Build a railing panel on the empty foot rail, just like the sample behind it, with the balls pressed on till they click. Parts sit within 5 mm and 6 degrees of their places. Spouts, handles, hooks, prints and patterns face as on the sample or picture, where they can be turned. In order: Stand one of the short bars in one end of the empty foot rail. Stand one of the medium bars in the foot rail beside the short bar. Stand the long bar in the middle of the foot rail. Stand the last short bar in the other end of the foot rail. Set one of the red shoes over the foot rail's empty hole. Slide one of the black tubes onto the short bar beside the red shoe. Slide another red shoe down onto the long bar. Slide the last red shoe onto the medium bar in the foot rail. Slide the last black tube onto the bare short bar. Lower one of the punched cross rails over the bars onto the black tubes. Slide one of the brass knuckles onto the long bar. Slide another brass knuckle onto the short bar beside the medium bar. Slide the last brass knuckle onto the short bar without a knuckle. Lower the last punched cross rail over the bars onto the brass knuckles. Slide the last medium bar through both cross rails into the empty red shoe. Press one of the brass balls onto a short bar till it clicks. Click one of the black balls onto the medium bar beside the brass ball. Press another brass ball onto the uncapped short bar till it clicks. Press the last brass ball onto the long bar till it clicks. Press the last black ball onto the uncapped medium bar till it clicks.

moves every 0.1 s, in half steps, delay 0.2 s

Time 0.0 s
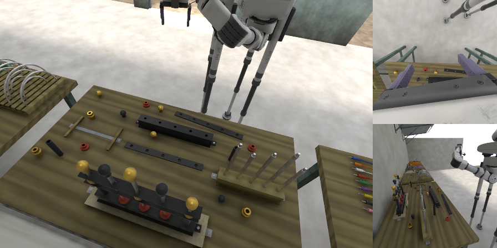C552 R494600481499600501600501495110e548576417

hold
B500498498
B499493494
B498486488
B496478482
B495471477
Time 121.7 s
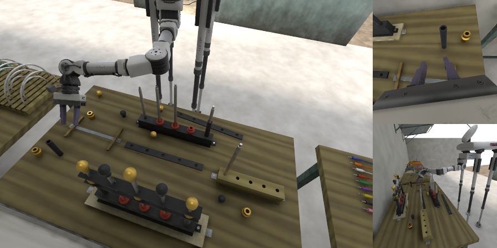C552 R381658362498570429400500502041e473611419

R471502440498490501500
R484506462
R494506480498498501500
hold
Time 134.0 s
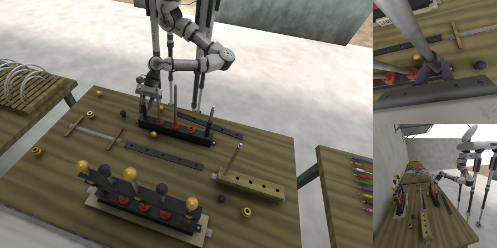C552 R461663389478569431404499530041e558631461

hold
R503496512
R508490526500500500504
R514486541502502499500
R520484550502504499500
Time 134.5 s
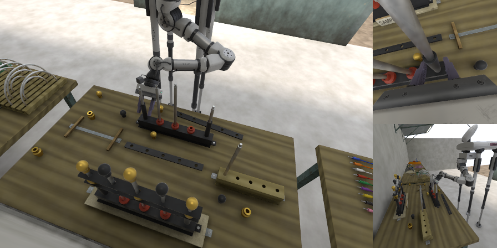C552 R461662391478569432405499530042e559631462

R528488541500512500500
R538496527502522499500
R553504514503532498500
R566506508504538499500
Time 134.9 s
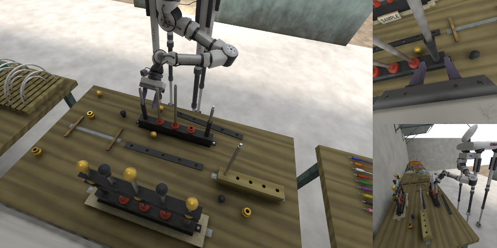C552 R466660400474570433406500535046e566627474

R571506505504540499500
R569504501503540501500
R565502499502540499500
R565502499502540499500
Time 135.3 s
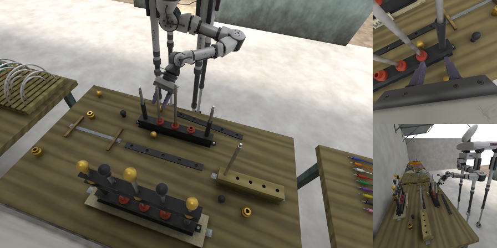C552 R480661401459572444419499559046e575611492

R564502498500540500500e504482531
R561502497500540500500e503532529
R557502498500542500500e500552514
R555502499500542500500e496550498
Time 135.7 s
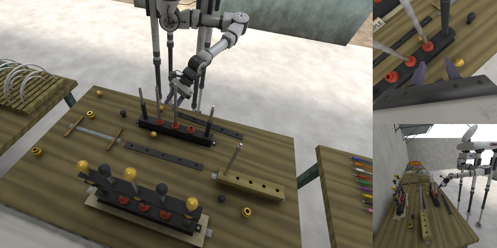C552 R495661401444572460441500581046e576606499

R556506500502542499500
R557504498500542500500
R558506496500542500500
R558508496500540500500
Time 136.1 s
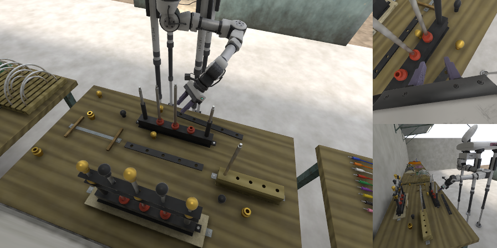C552 R507662400435573478468499595046e575615498

R559508494502540499500
R559508494501540497500
R559508491501540497500
R561508490499540498500
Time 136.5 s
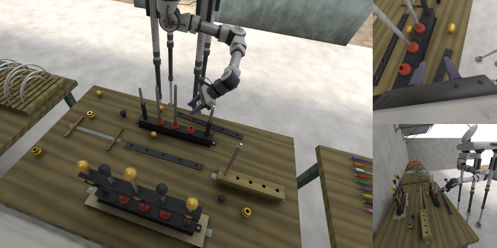C552 R520663399431573498497499600046e574617489

R561508487500540500500
R560510488502540499500
R551512489501534497500
R541514489499528498500
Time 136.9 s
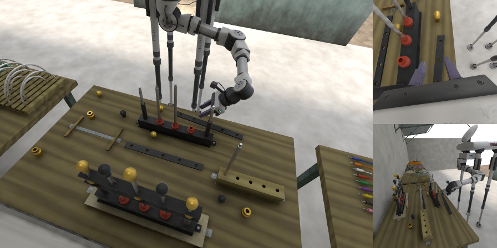C552 R532665397434573518525499597046e570616476

R527514494499520498500
R514514495
R506510498502504499500
hold
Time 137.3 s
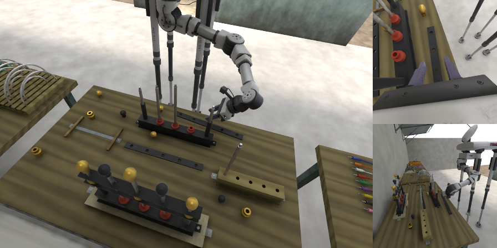C552 R538667395438573527539500592046e567616469

hold
hold
hold
R499512498497500499500
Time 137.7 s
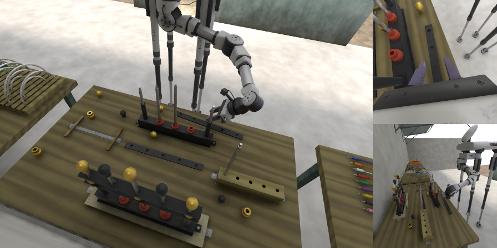C552 R539668395438573528540499592046e566616468

R498530497
R495554496497500499500
R497568495
R498560497
R499540498
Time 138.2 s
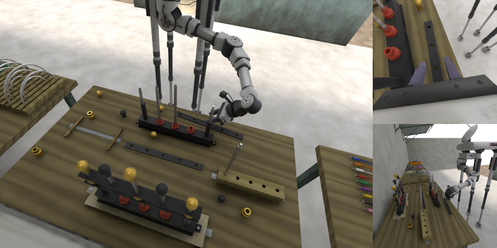C552 R538676394438574527540501592046e565621467

R500518500
R500506500
hold
hold
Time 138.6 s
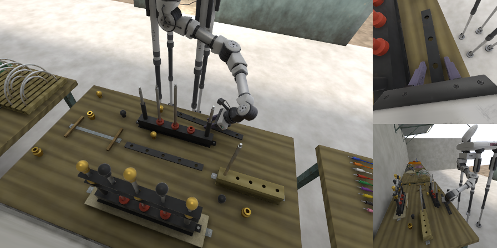C552 R538682394438574526540501592046e564624467

R500502500499500498460
R500500500501500497460
R500500500502500499460
hold
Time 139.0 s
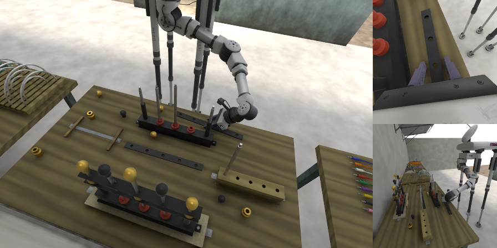C552 R538682394438574526540501592046e564624467

R501500502500500500460
hold
hold
hold
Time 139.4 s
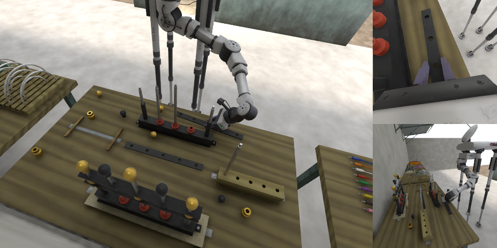C552 R538682394438574526540501592030e564624467

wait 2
R500490500
R500480500
R500468500
R500464500
R502466499
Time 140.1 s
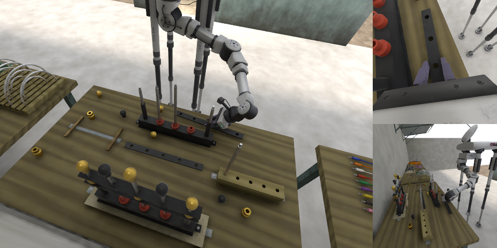C552 R538678394439574526540501592030e565622467

R502478499
R500488500
hold
hold
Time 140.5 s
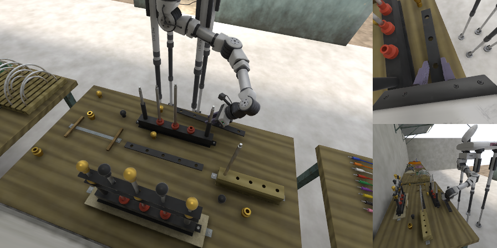C552 R538675394438574526540501592030e565620468

hold
R502486499
R501472502
R501448504500498500500
R498426508500496500500
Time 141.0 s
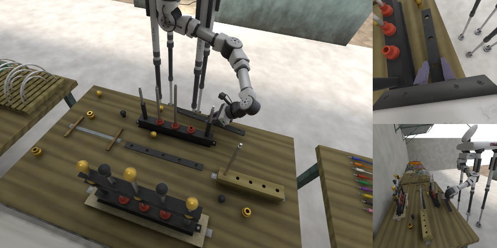C552 R538672394438574526540501592030e566619468

R491410511500492500500e518454529
R481402515501490502500e518452534
R470400516499490503500e516458530
R461402514501494504500e510460522
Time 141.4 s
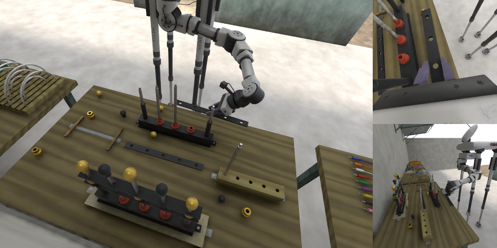C552 R536655396437574523535501594030e569610473

R454406510502494503500
R450408505
R447410500500498500500
R446410496
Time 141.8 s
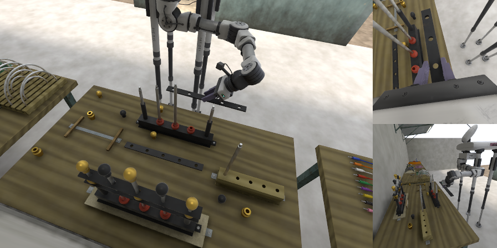C552 R526636399435573521531501595030e571602476

R448408492e489450484
R452408490500500500500
R455408487
R457412486499500498500
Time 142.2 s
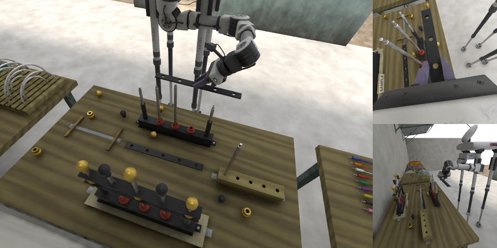C552 R515617398435574520530501595030e569592473

R463428484
R471448486
R480472489
R490488492
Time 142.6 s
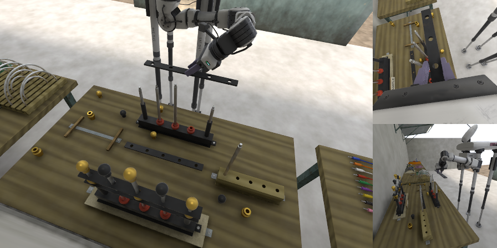C552 R507601394436574520531501595030e564584467

hold
hold
hold
hold
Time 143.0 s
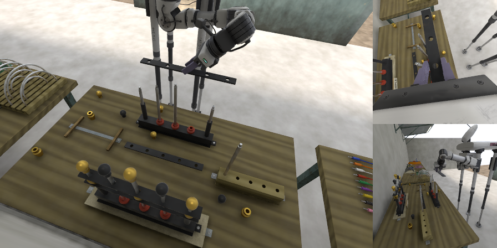C552 R506601394436574520531501595030e564584466

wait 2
R494498495
R486500483e490494485
R473502468e481492472
R465504456
R460506452498498501500
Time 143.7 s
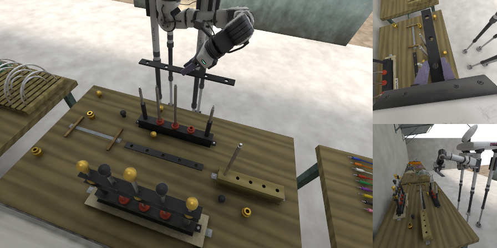C552 R503601390436574520531501595030e561583463

R465508456
R479512473
R489516488
R498514497
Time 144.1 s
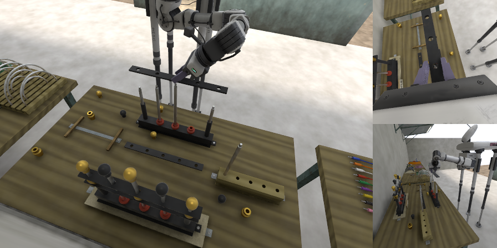C552 R496604382436574519530501595030e556584455

R500512500
R501514502
R501516502
R500514500
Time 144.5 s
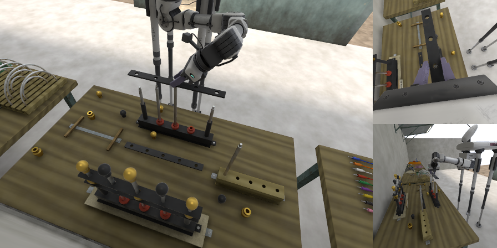C552 R496608381435574519530502595030e557586455

R500512500
hold
hold
hold
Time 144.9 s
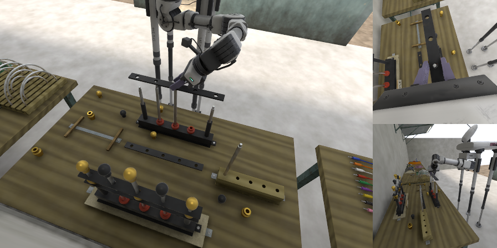C552 R496610381435574519530502595030e557587455

hold
R500508500
R501522502
R501540502e506516501
R501550502e507522503
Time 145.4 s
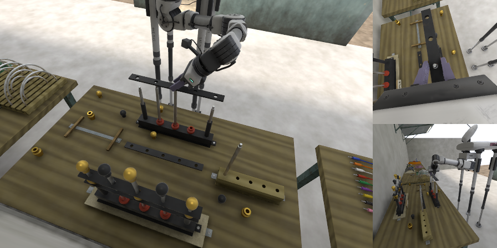C552 R496614381435574519530502596030e558589455

R501546502e506522501
R503534501e505516504
R500524500
R500522500
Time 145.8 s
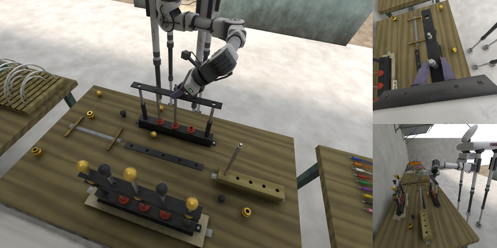C552 R496622381435574519530502596030e559593456

R501522502
R501518502
R500510500501502502500
hold
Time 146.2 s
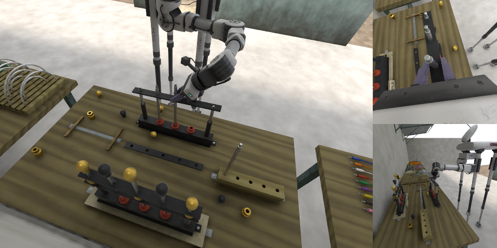C552 R496627381436574519529502596030e560595456

hold
R501496502
hold
hold
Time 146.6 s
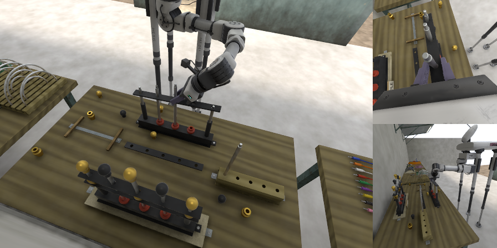C552 R496628381435574520530501595030e559596456

hold
R501496502
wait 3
R500494500
R500492500
R499492498
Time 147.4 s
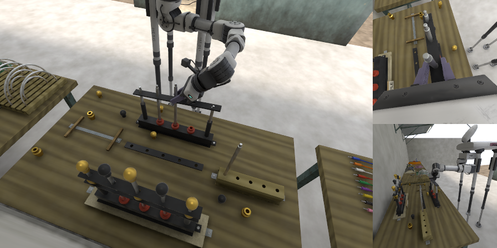C552 R496627381435574520530501595030e559596456

R501494497
R501496497501500504500
R502500499503500508500
R501504502502500511500
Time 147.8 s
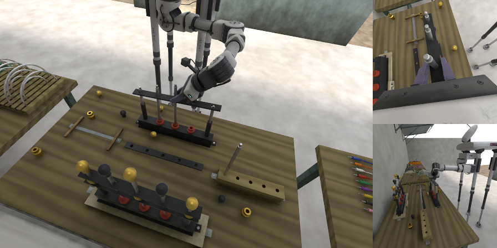C552 R496627381435573520530501595030e559596455

R501504502502498511500
R501502502503498508500
hold
R500498500
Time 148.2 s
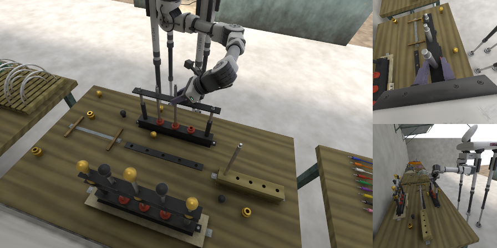C552 R496628381430568521530501596030e560599456

hold
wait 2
R500506500
R500516500
R500536500
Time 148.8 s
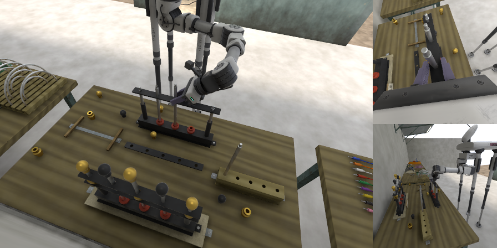C552 R496629381430568521530501596030e559600455

R501550502
R501558502
R501554502
R500540500e500514500
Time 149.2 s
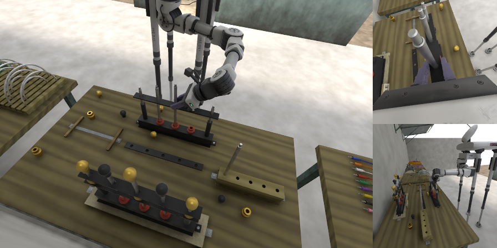C552 R496638381430568521530501596030e560605456

R501526502
R500510500
hold
hold
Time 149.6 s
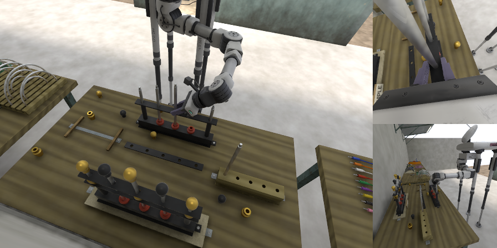C552 R496645381430568521530501596030e560607456

hold
R500502500500502500515
hold
R500502500500500500500
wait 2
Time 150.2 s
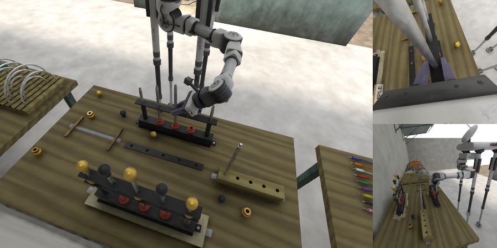C552 R496645381430568521530501595031e560607456

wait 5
R499502498
hold
hold
hold
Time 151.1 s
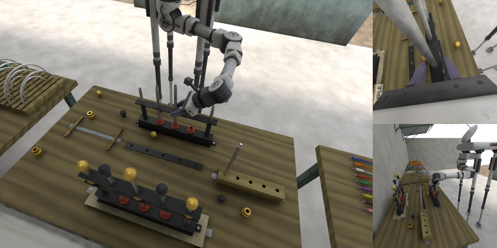C552 R496645381430568521530501595045e560608456

R506488498
R514474495500500500508
R526450492500498500500
R528428491
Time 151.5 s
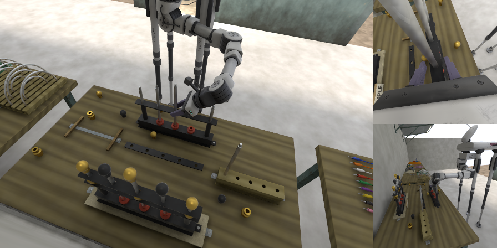C552 R498642380430568521530501595045e560607456

R509414499499494498500
R480412509498492497500
R450416515499488496500e505446514
R430420514499486496500e500440510
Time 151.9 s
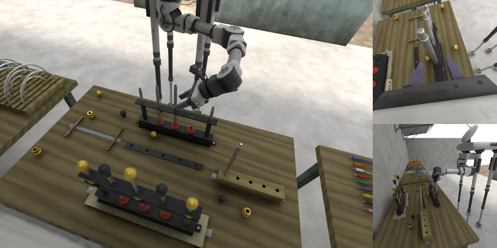C552 R499626380430569518526502596053e560598457

R413432511499484496500
R405442507499480496500
R398454500499476496500
R396464494499472496500
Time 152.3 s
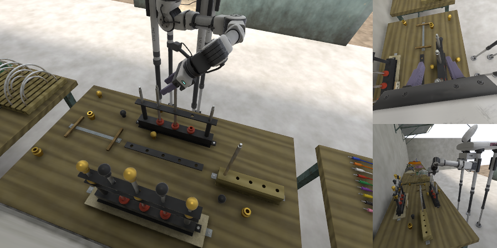C552 R479610383431572508512501599053e559587458

R392476487499468496500
R390486481498464497500e464438483
R390496474499462498500e460450477
R394504469499460498500e457478462
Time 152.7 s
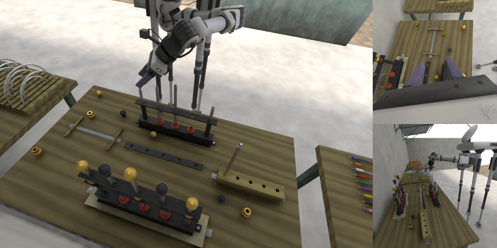C552 R459606380433574494492501600053e553576454

R396514465500460500500e454500451
R397522464498458501500e448506446
R399530462498458501500e439498447
R401534461497460502500e431498445
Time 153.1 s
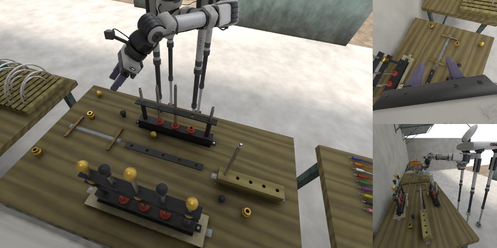C552 R434609373439574473461501592053e543573445

R402540463498460501500e424506443
R404546462498460501500e416516441
R405552461497462502500e408518444
R409556463496464501500e401512451
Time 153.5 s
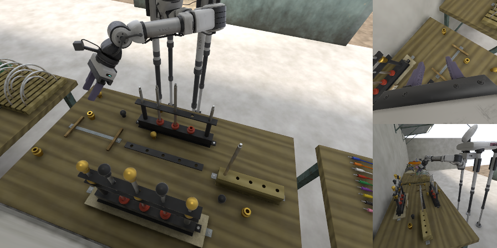C552 R413617366447573457437501578053e527574433

R411558466496466501500
R412560468496466501500
R414564470496468501500
R413568472496470501500
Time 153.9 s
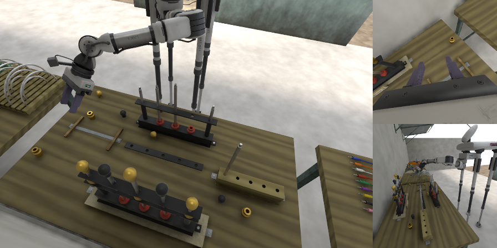C552 R397628360457572446422501563053e506577424

R417570474497472499500
R416572477497474499500
R419574481497476499500
R420578482497478499500
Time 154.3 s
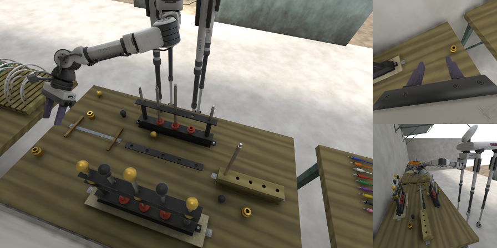C552 R376643355469571437410501544053e482585420

R422580485497480499500
R426582488497484499500
R440576490499488498500
R457564491499492498500
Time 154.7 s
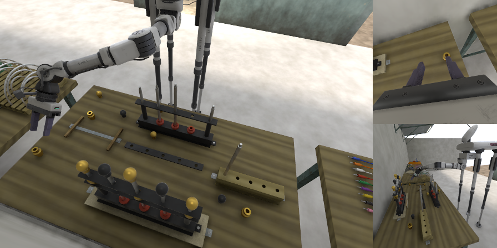C552 R360659352477570433405500533053e458598422

R477542491
R490524492499498498500
R498510497
hold
